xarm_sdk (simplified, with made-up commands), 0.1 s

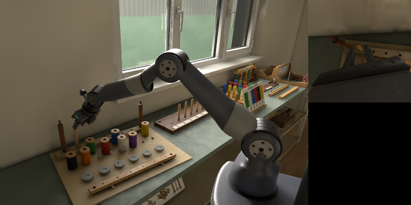R 802 1 156, 63 -9 -77, -14 -99 0, 31. Base. Camera 120 703 649, 37 -85 -38, -91 -41 1
arm.set_servo_cartesian([802.3, 1.3, 156.3, 179.7, -39.5, -8.0])
arm.set_gripper_position(241)
base.move(0.0, 0.0, 0.0)

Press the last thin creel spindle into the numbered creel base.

arm.set_servo_cartesian([816.2, 4.5, 137.3, 179.8, -39.8, -8.0])
base.move(-0.2, -0.2, 0.0)
